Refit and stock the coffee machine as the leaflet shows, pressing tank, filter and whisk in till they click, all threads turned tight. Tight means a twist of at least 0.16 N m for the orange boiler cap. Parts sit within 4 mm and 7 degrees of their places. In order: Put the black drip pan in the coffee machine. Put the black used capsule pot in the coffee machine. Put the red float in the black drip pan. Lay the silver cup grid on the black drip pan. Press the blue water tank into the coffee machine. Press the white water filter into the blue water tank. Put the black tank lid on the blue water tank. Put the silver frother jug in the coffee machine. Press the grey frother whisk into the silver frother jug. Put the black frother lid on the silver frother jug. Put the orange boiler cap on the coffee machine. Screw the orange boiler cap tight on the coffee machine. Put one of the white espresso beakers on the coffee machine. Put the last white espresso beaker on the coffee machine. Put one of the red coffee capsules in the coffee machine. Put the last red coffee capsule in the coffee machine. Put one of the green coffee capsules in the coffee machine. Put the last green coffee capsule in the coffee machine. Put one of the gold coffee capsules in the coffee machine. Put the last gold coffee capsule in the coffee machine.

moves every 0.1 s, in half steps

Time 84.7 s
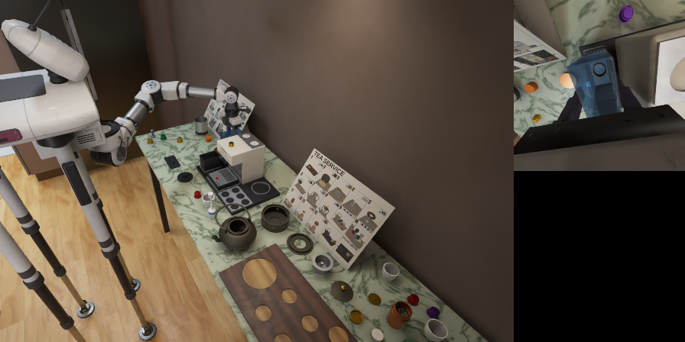C539 R476701568501600501554500416058e386643565

R502494502502498498500
R502496502501498496500
R500502500
R500508500
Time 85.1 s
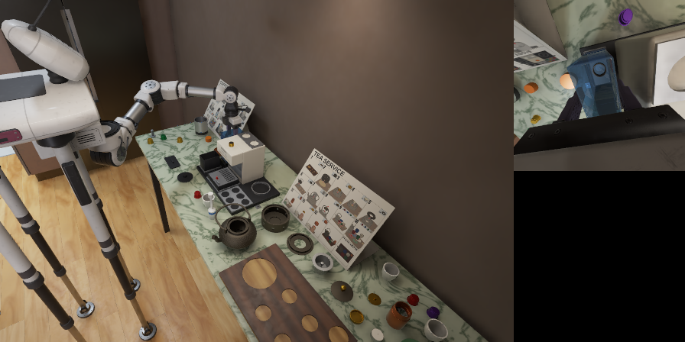C539 R477700568503600501555500416058e385643565

R500510500
R500510500
R500512500
R500516500
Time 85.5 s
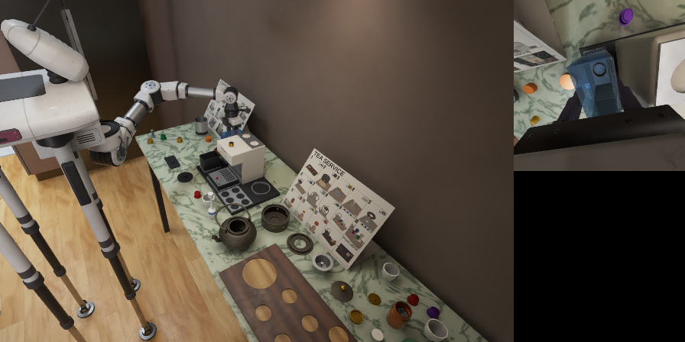C539 R477701568503600501555499416058e385643565

R500522500
R500526498
R502530498
R502502500500500500500
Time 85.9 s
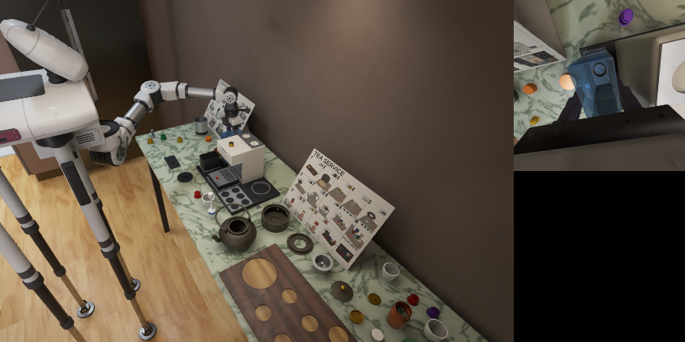C539 R477701568503600501555499416058e385644565

hold
hold
hold
hold
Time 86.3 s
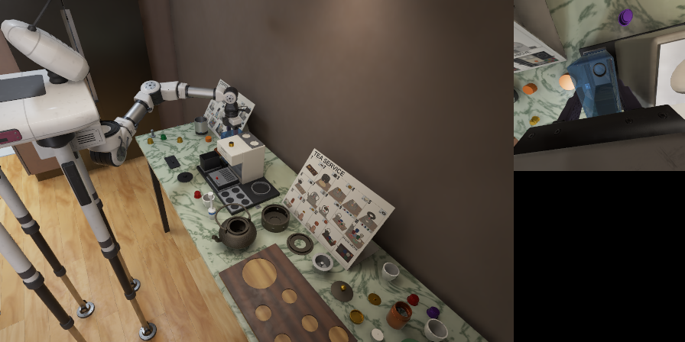C539 R477701568503600500555499416058e385644565

hold
R500502500500500502500
R500504498
hold
R500506500
hold
R498506498
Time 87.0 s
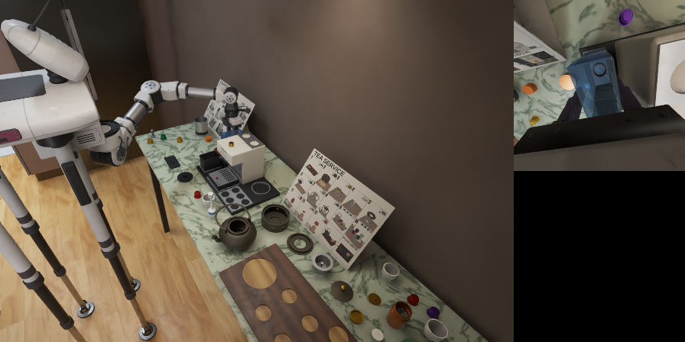C539 R477701568503600501555499416058e385643565

hold
R500506502
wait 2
R502506500
R504506499
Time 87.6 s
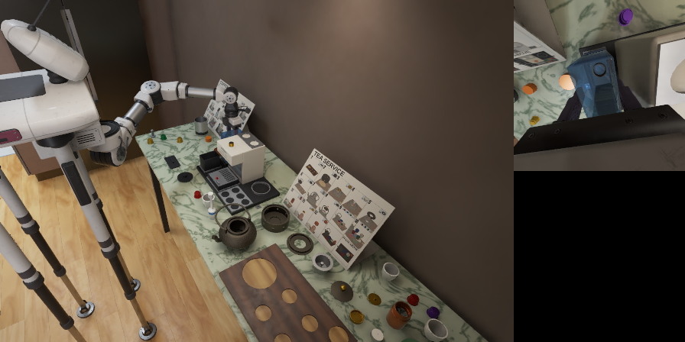C539 R477701568503600501555499416058e385643565

hold
R502508498
hold
R500506498
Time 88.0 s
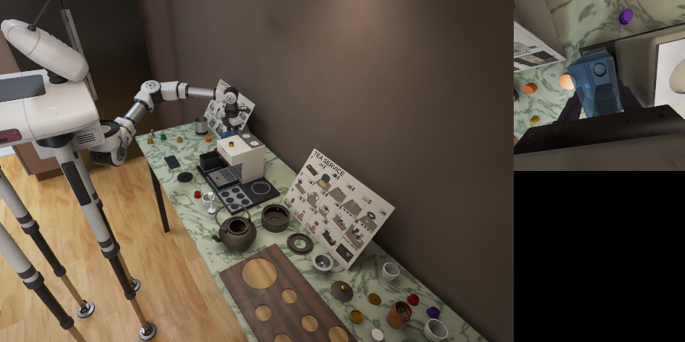C539 R477701568503600501555500416058e386643565

hold
R498506500
R496506501
hold
R498506502
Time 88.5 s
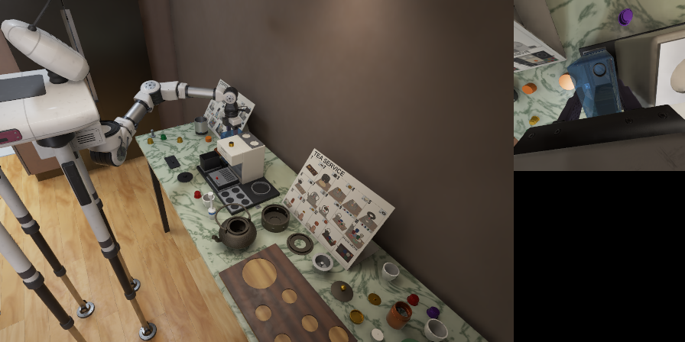C539 R477701568503600501555499416058e385643565

R499506504
hold
R501506504502500502500
R503506503
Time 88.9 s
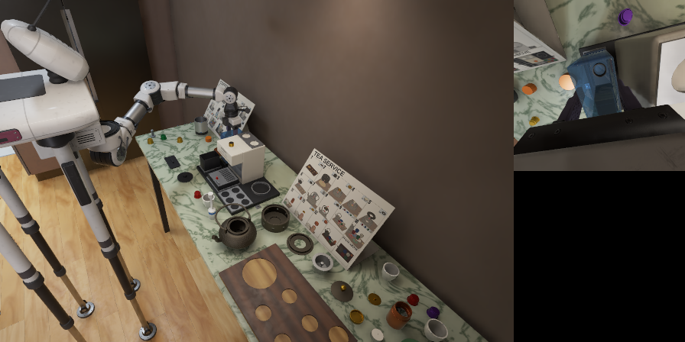C539 R477701568503600500554498416058e385644565

R505506505
R505506505
R505506503
R506508501
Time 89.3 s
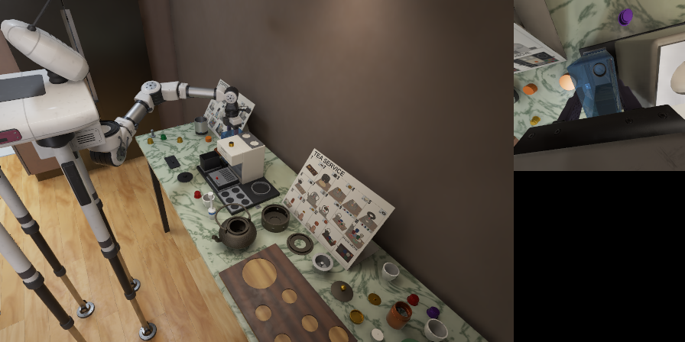C539 R477701568502600500554499416058e386644565

R506508499
R504506499
R503506497
R505506497
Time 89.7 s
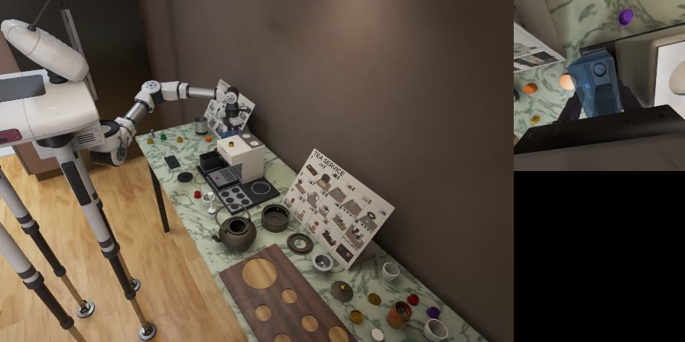C539 R477701568502600501555500416058e386643565

R503506497
R502506498
R501506496
R501506496
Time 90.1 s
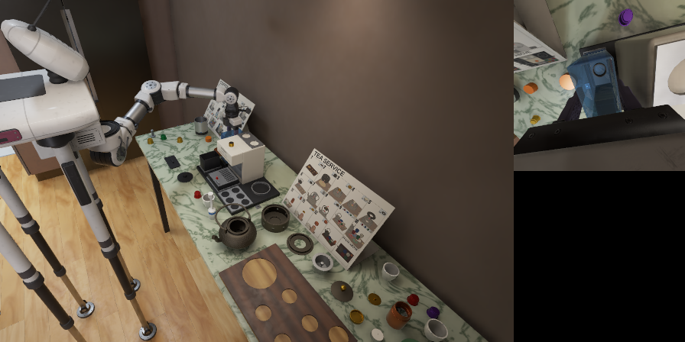C539 R477701568502600502555500416058e386643565

R499506496
R495506497
R496506499
R494506501
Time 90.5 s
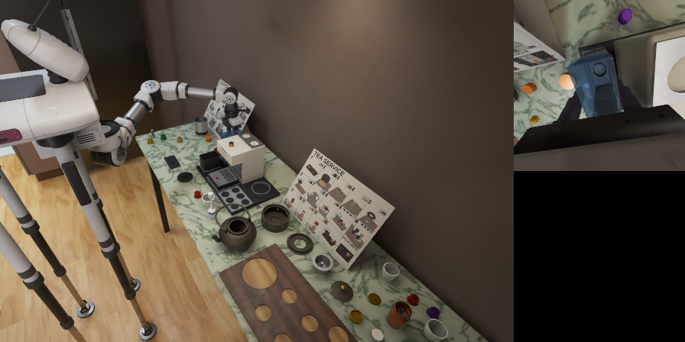C539 R477701567503600501555499416058e385643565

R495506503
R495506503
R495506505
R493506506
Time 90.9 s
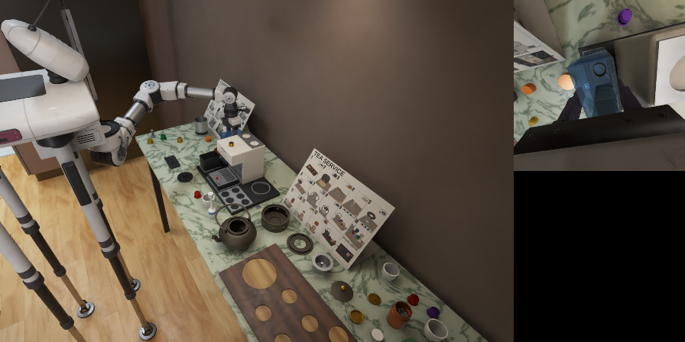C539 R476701568504600500555498416058e384643566

R495506505
R498506502
hold
hold
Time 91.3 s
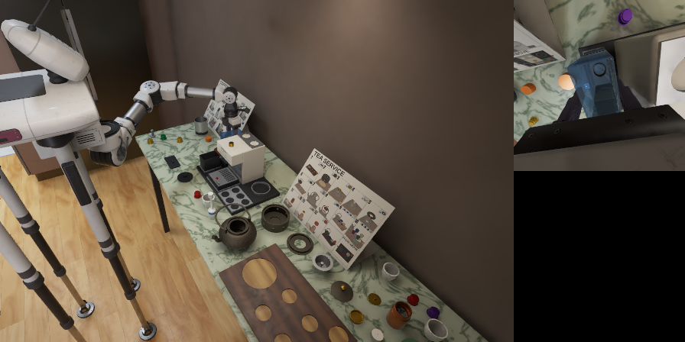C539 R476701568504600500555498416058e384644566

R498506502
hold
R498506502503498503500
R497506505
R497506507
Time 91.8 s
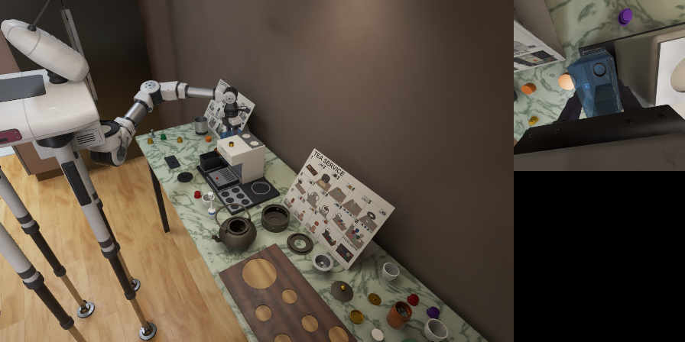C539 R477701568503600500555498416058e385644565

R496506509
R498506509
R500506508
R499506504
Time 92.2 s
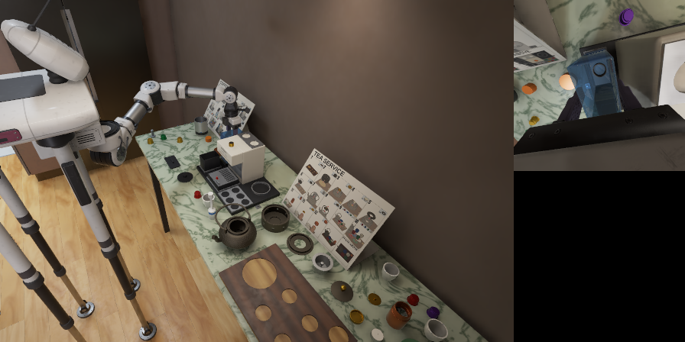C539 R476701569503600500555498417058e385644565

R498506500502502502500
hold
R500500500500502500500
R500502500
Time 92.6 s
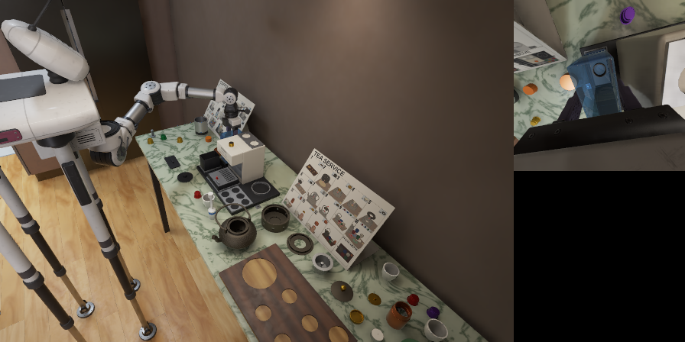C539 R476702569502600501554499416058e385644566

R500506500
R500506500
R500506500
R498506500498502500500
